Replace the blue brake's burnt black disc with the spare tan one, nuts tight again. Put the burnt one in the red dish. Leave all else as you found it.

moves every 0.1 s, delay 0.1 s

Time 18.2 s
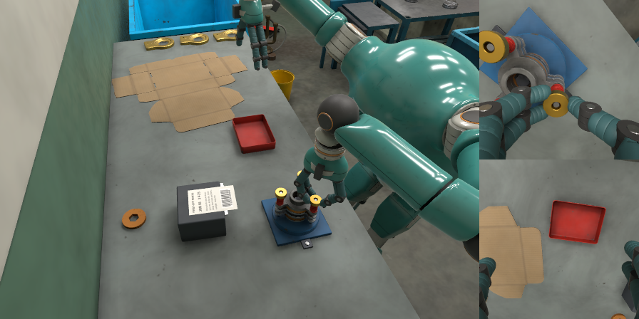C544 R501611473499600499539500408126t500425646i512574647m488574647e519581539 L538650371500600501583500444016t500516644i512484646m488482646e588607318

L500499498499485500500
L500499497500470500500
L500499497500463500500t500473485i500522490m500524489
L501499498500461500500t500470483i500525489m500527488e503492501
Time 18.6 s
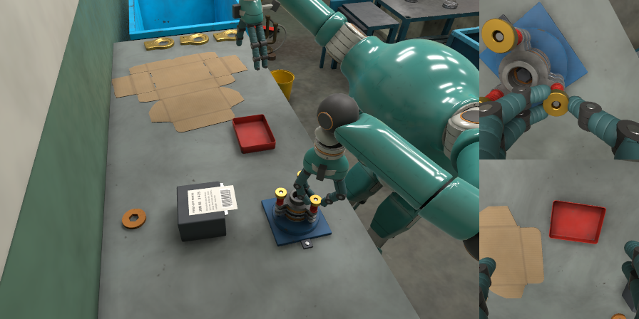C544 R501611473499600499539500408126t500425646i512574647m488574647e519582540 L538650371500600500593500463016t500516644i512484646m488482646e588607318

L500500500500460500500t500467480i500528487m500528486
L500499501500462500500i500528486
L500499501500476500500
L500500501500491500500
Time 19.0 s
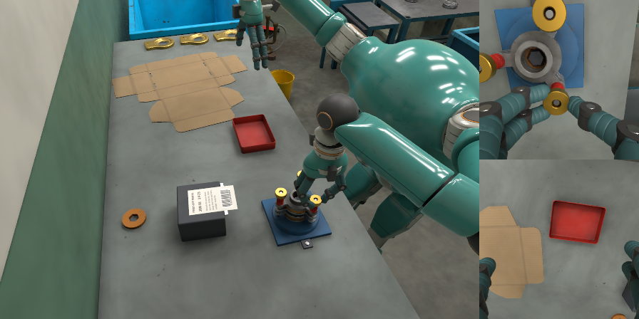C544 R501611473499600499539500408126t500425646i512574647m488574647e518582539 L538650371500600500598500520015t500516644i512483646m488484646e589604319

hold
hold
L500499501500477500500
L499499501500453501500e503493500
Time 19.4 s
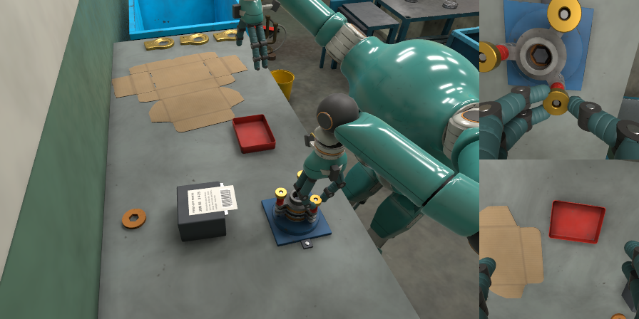C544 R501611473499600499539500408126t500425646i512574647m488574647e518582539 L538650371500600500596500527015t500516644i512483646m488484646e589604319

L499499501501445501500
L499499501501444500500
L499499501500443500500e501493501
L499499500500443500500
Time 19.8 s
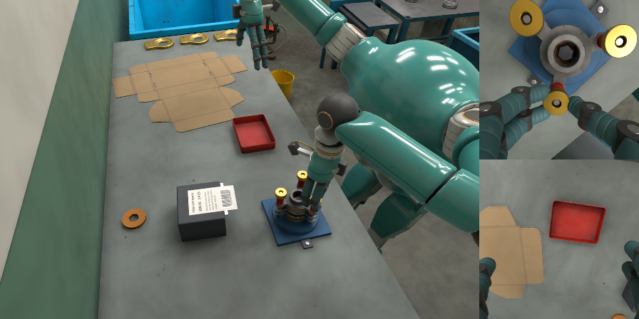C544 R501611473499600499539500408126t500425646i512574647m488574647e518582539 L538650372500600500550500586015t500516644i512483646m488484646e589602319

L499499500500444501500
L499499500500444501500e502491502
L499499499501444501500
L499499499501444501500
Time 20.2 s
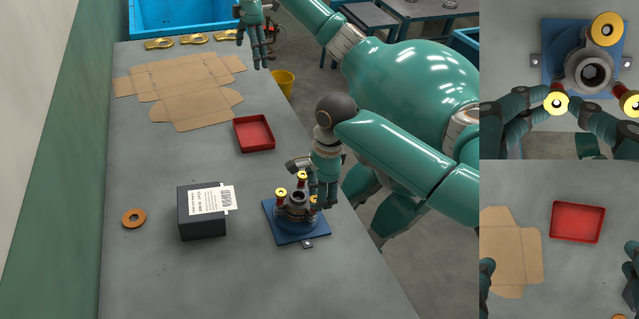C544 R501611473499600499539500408126t500425646i512574647m488574647e518582539 L537649372500600500468500595015t500516644i512483646m488485646e590599320

L500499499500443500500
L500499498500443500500e502492502
L500499498501444500500
L501499498501444501500
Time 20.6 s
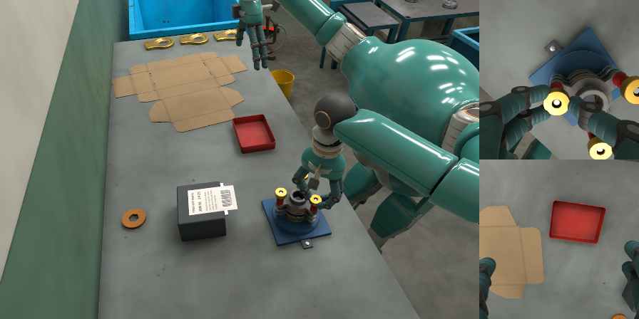C544 R501611473500600499539500408126t500425646i512574647m488574647e518582539 L537649372500600500407500537015t500516644i512483646m488485646e590596321

L501499498500444501500e504493501
L502499499500444500500
L502499499500444500500
L502499499501444500500m500526487e504493501
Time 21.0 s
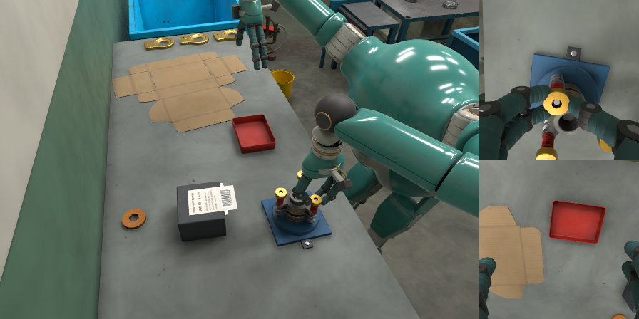C544 R501611473500600499539500408126t500425646i512574647m488574647e518582539 L536649371500600500411500455015t500516644i512483646m488485646e592593321

L503499499501444500500
L503499500500444500500t500474486i500522491m500520492
L503499500500444500500t500491497i500508498m500507498e503493502
L503499500500452500500t500501500i500499500m500499500
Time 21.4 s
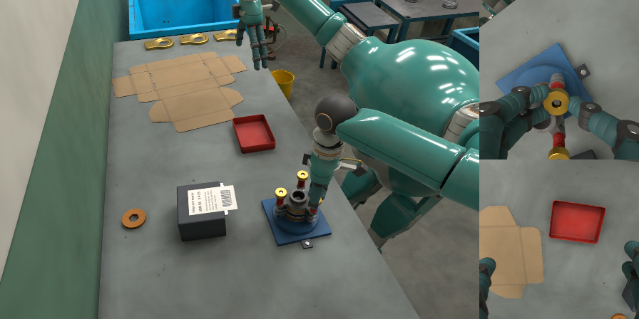C544 R501611473499600499539500408126t500425646i512574647m488574647e518582539 L537649371500600500475500403015t500516644i512483646m488485646e593591322

L502500501500492500500t500502500i500498500m500498500
L501500501500535500500t500503499i500497499m500498499
L500500500499555499500t500503499i500496499m500497499e499504498
L499500500499559499500t500505500i500495500m500494500
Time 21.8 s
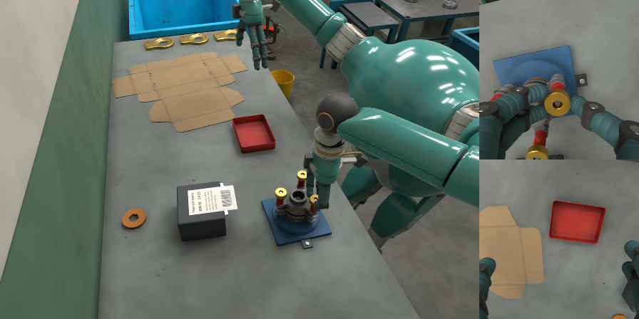C544 R501611473499600499539500408126t500425646i512574647m488574647e518582539 L537649371500600500489500401021t500520645i512481646m488482646e593591321

L499500501500560500500t500505501m500494500
L499501501500559500500i500497501m500496501
L500500501499559500500e497504500
L500500501499559499500
